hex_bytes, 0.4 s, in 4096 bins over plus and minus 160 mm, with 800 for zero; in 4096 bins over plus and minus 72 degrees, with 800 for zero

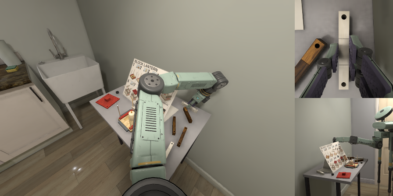R 294 488 516, -23 94 26, 76 0 65, 15. Base. Head 9 39. Camera 1339, 0 63 77, 100 0 0

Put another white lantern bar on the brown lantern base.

7F26E6660800800800EA5800800800800800
